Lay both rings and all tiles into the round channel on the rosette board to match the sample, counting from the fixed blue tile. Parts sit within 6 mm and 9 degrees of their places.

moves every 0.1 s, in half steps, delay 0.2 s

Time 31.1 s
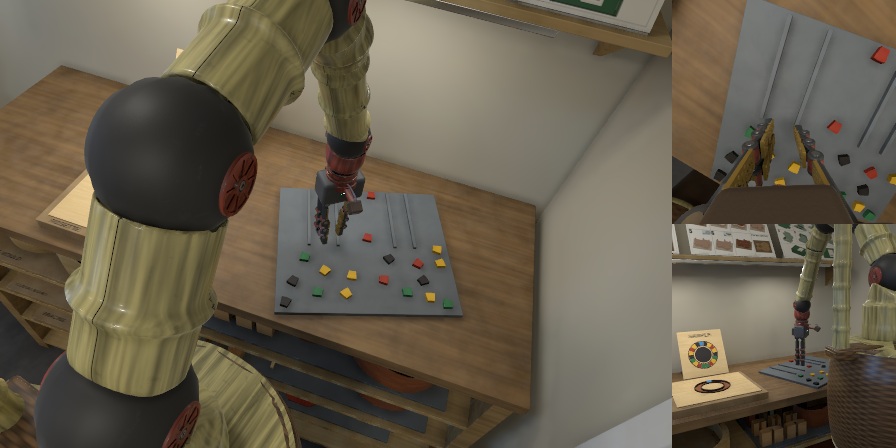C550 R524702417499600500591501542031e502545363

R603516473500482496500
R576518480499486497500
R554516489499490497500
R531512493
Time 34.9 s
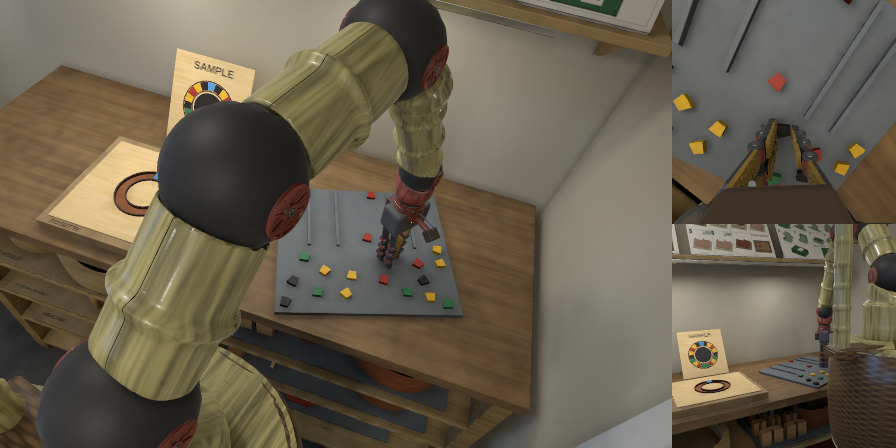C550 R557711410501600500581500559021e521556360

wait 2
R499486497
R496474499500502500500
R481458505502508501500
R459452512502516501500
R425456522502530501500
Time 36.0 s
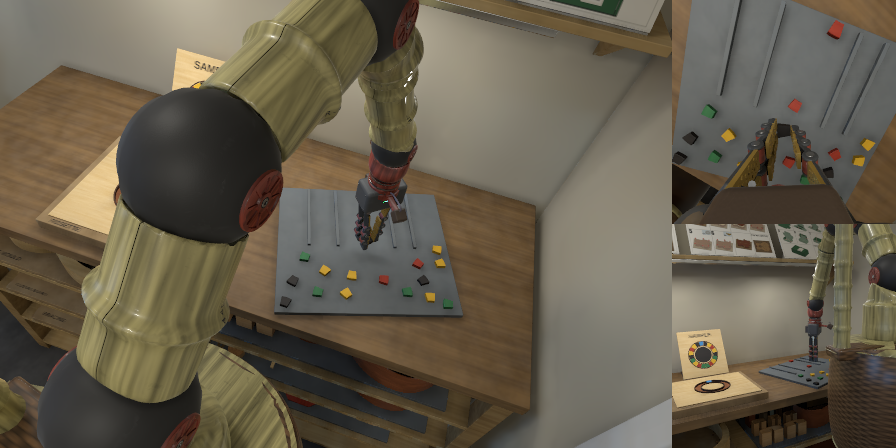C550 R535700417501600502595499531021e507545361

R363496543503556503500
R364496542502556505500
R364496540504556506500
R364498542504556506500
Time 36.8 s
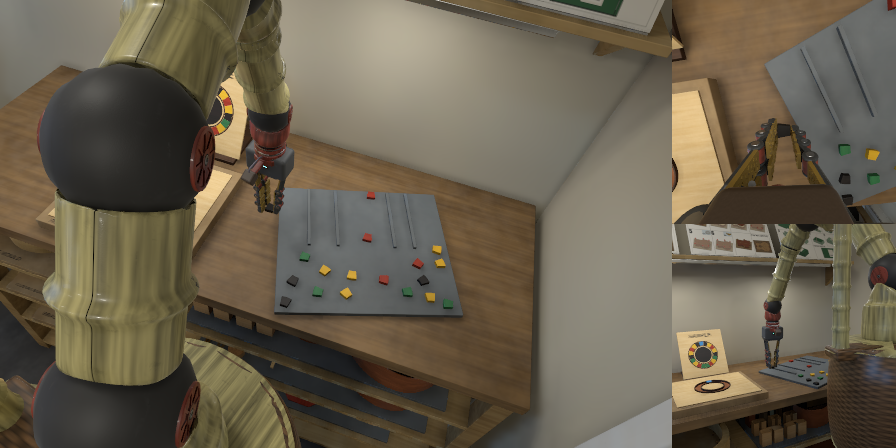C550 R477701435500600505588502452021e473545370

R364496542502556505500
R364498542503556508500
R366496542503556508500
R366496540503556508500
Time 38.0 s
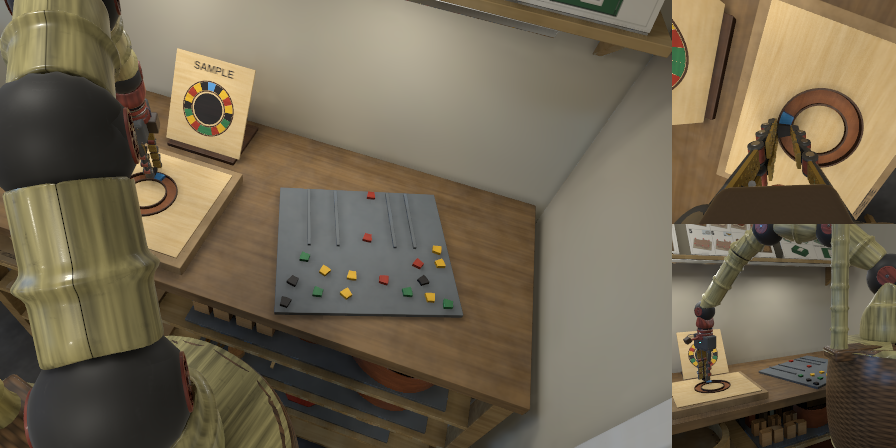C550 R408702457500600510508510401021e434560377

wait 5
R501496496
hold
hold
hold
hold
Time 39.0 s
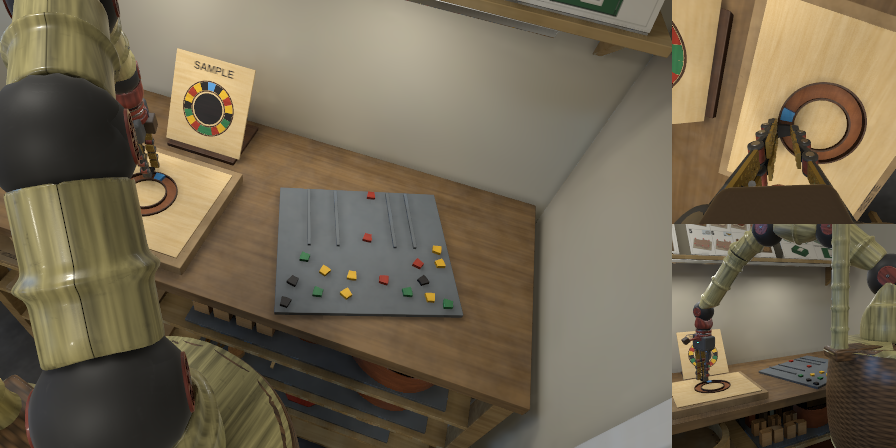C550 R408703457499600510507510401021e434561377

R501496496
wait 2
R503498497
R504502495502500501500
R502506494
R500504496
R500500494
R501498492500502500500
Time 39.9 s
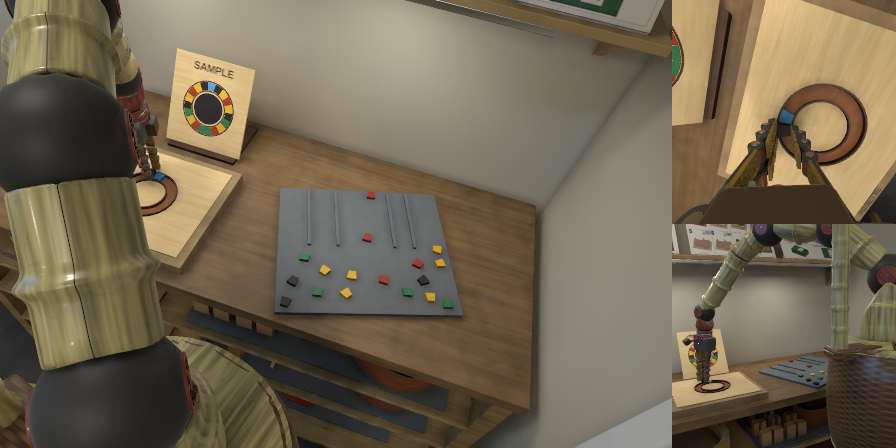C550 R408704457499599510507510401021e434561377

R502498494494504500500
R503498497489504500500
R504500500487502499500
R503500499487502499500
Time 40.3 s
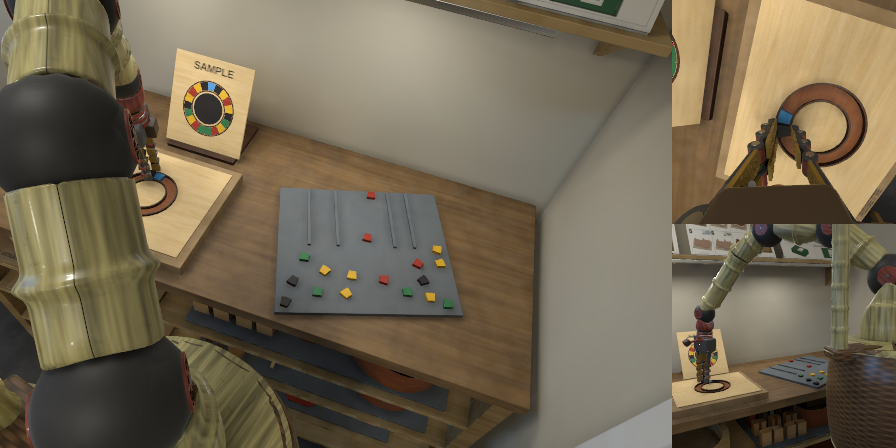C550 R408704456499600509506509401021e434562378

R503500499492502499500
hold
R501496496500500500500
hold
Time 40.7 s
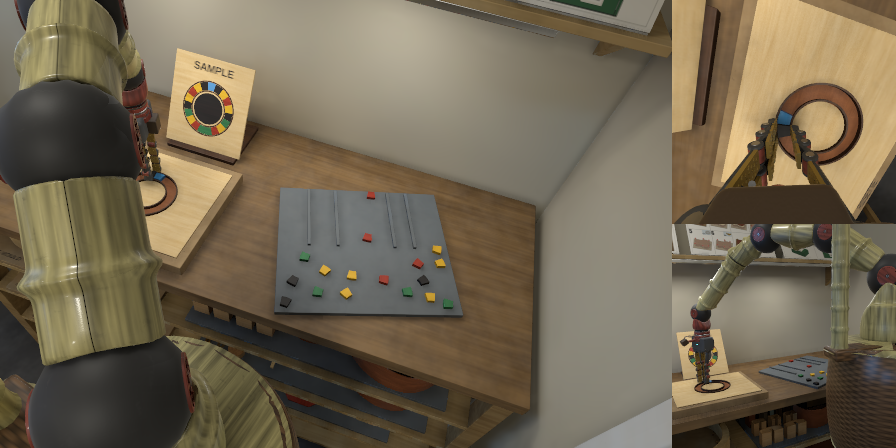C550 R408705457500600500504500400021e434566380

hold
R501496496500500500511
hold
hold
hold
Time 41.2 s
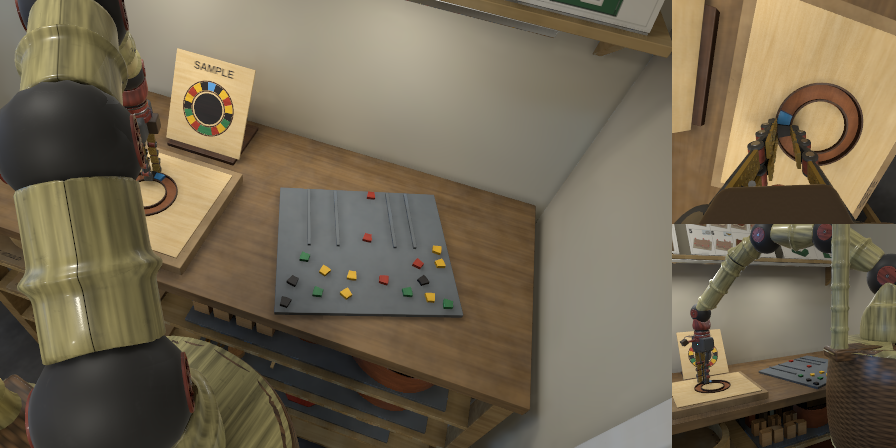C550 R408705457500600500504500400021e434566380

hold
hold
R501494498
hold
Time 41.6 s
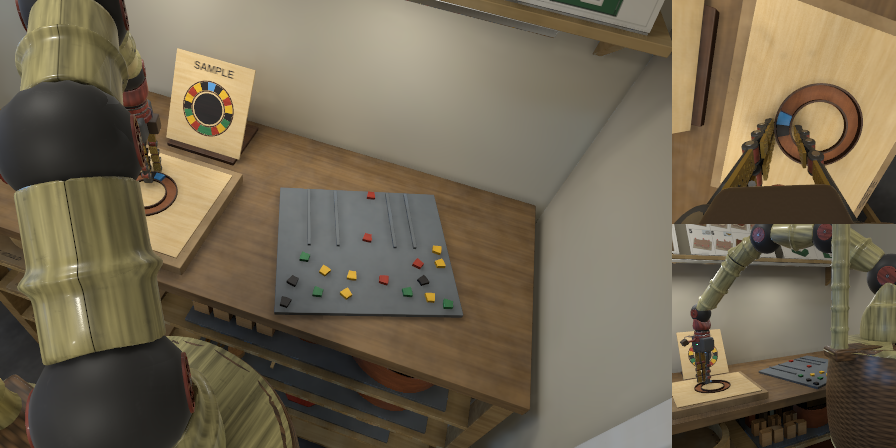C550 R409705457500600500504500400032e434566380

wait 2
R501494496
R504490495
R518484488500498500500
R535482477500496500500
R562482462500492500500
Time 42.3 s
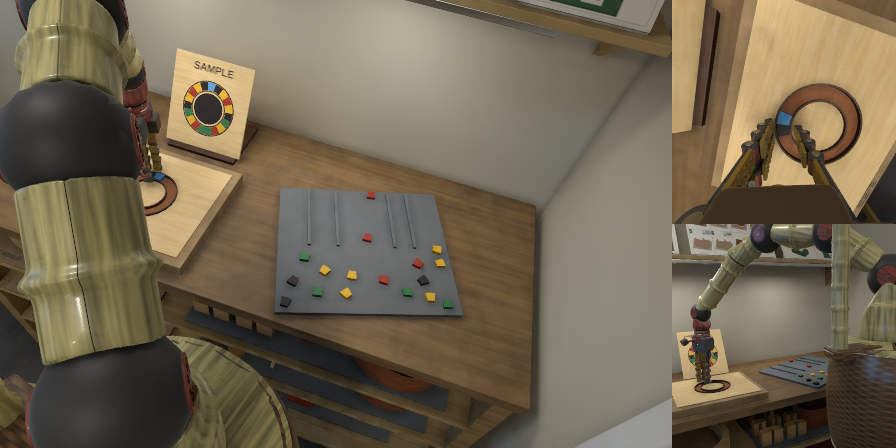C550 R409704457500600500504500400032e435564380

R586488445500488500500
R603492435500484500500
R608494431500484500500
R611496429501484498500
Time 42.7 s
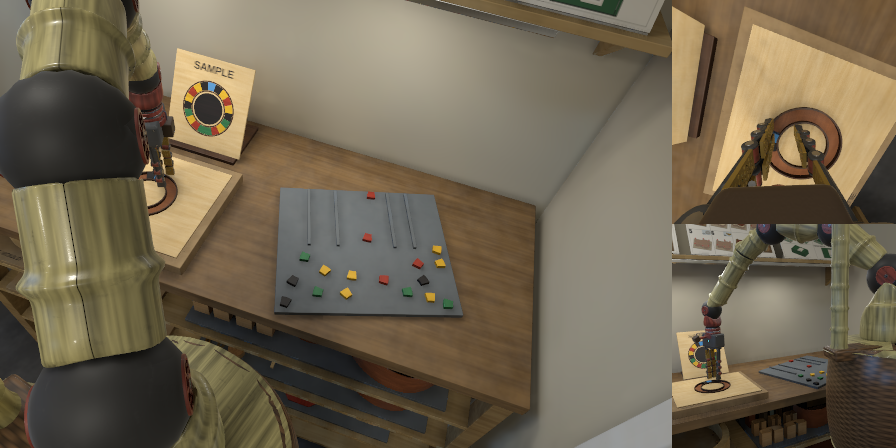C550 R423702448499600500511500401032e444554376

R611498429499484497500
R611498429499484497500
R612496432498484499500
R613496430498482499500
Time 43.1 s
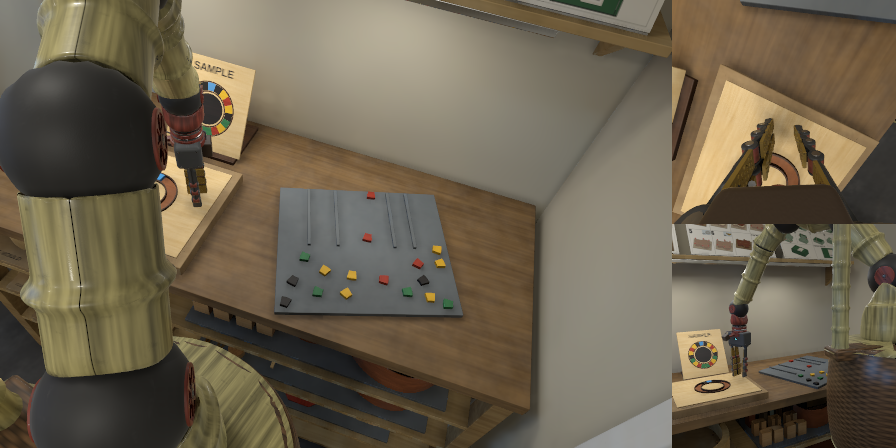C550 R444702435499600501522501402032e454548372

R613498430499482497500
R613498430499484497500
R613498430499484497500
R612496432501484498500
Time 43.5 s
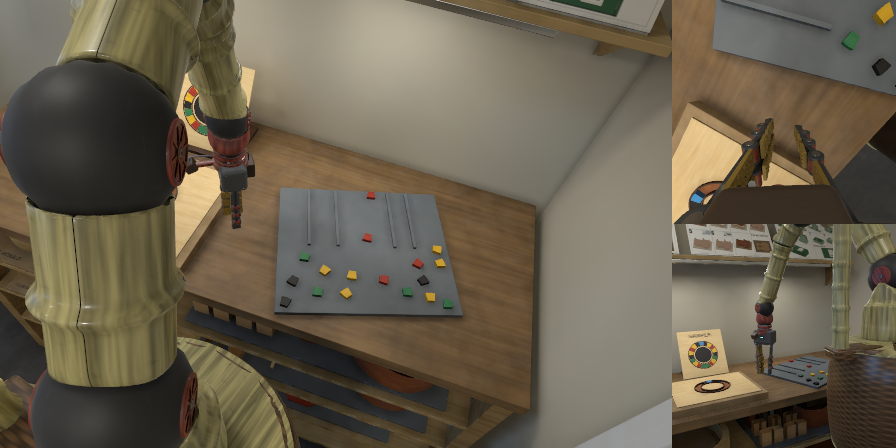C550 R468702421499600500534501406032e468542367

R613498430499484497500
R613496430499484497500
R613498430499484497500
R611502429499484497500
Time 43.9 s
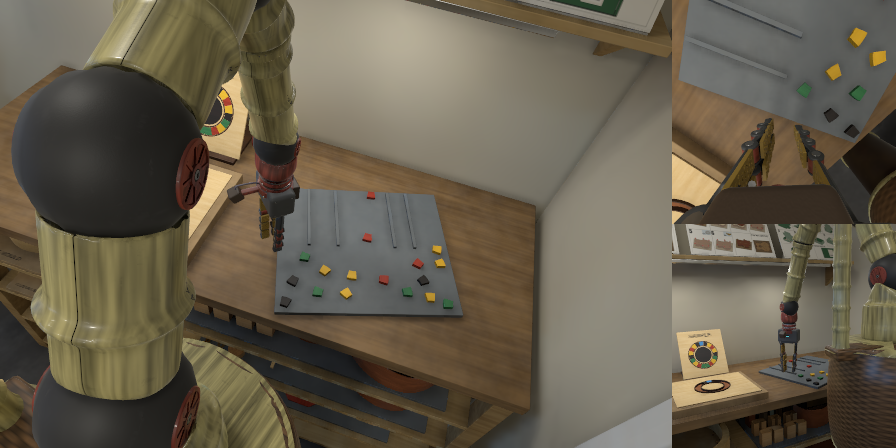C550 R492702407499600501545501411032e483538361

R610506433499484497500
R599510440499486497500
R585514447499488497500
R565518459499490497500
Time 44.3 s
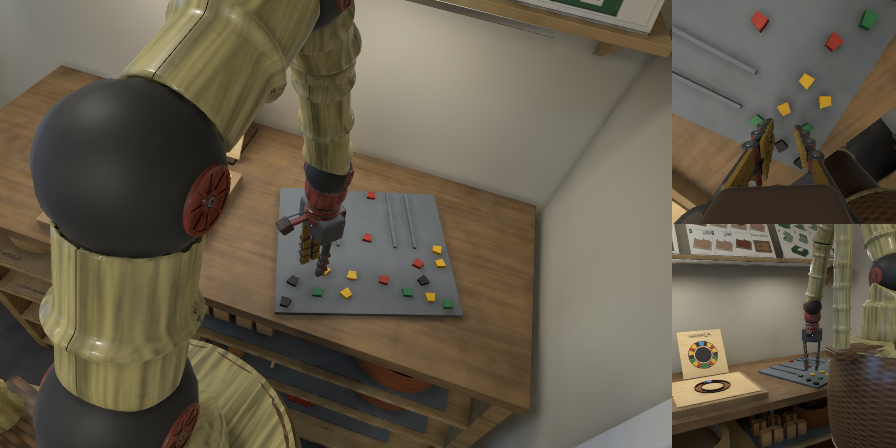C550 R518703392499600501556501417032e502537352

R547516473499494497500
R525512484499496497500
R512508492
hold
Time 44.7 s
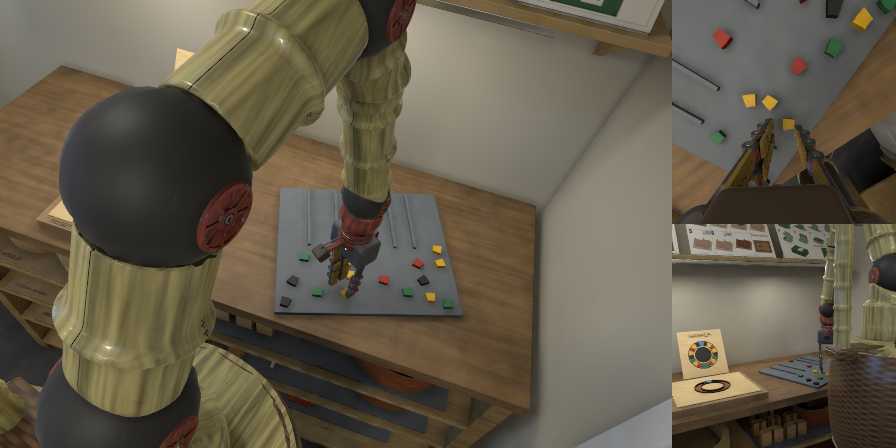C550 R530707384500600500561500421032e509540350

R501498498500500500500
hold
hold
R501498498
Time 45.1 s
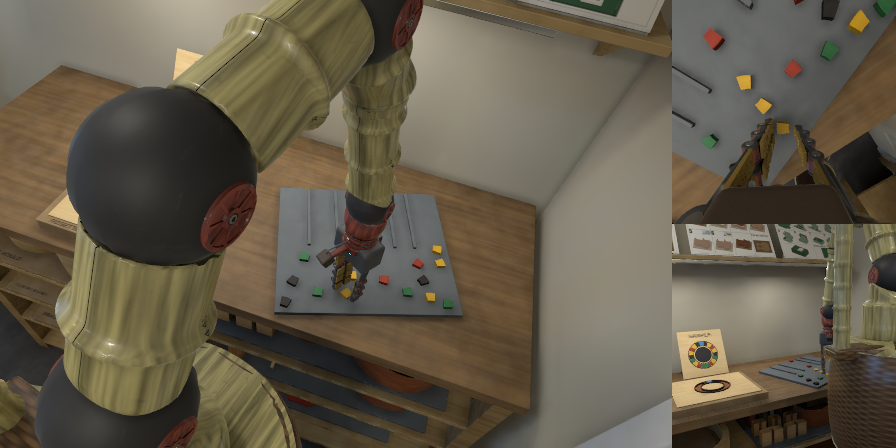C550 R531708384500600500562500421032e510541350

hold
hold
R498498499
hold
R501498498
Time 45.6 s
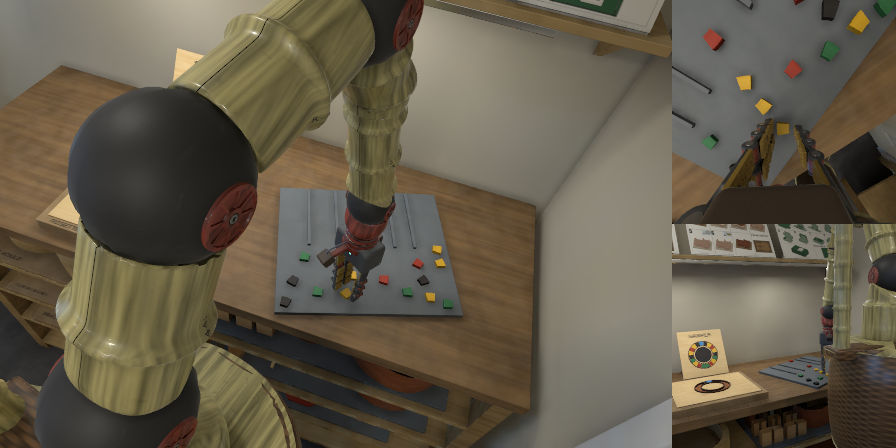C550 R531708384500600500562500421032e510541351

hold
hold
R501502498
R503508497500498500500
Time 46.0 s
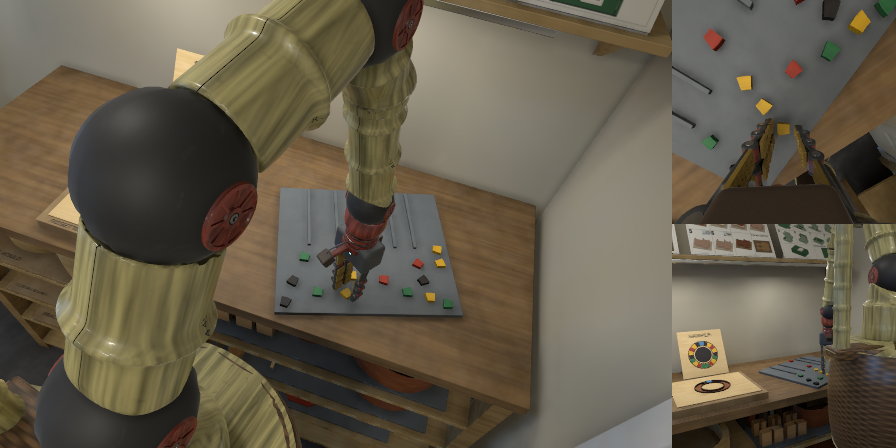C550 R531708384500600500562500421032e510541351

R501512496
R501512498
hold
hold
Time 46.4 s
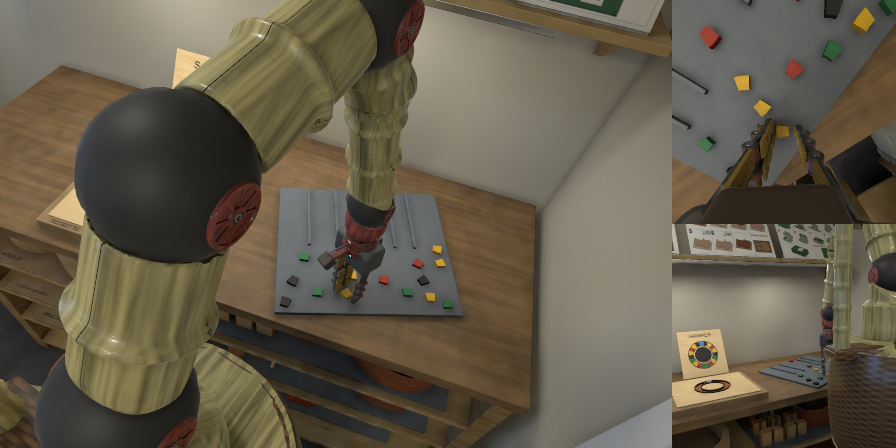C550 R531711384500600500563500422032e511543352

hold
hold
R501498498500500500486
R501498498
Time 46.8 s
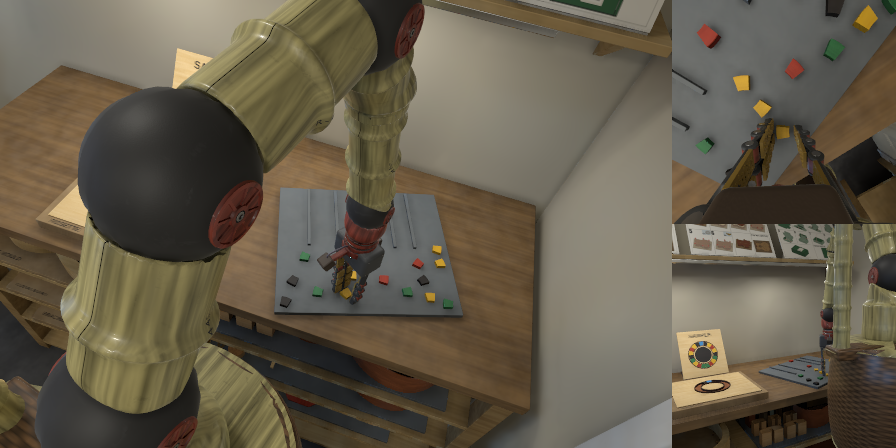C550 R531711384500600500563500422032e511544352

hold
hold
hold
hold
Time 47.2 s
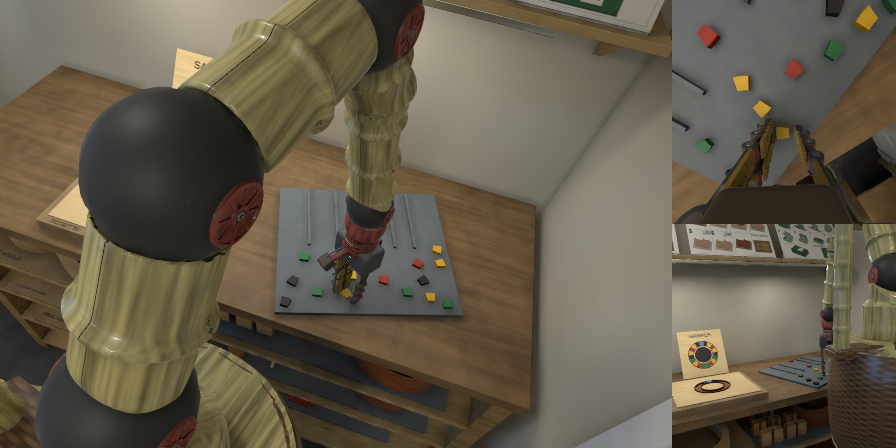C550 R531711384500600500563500422032e511544352

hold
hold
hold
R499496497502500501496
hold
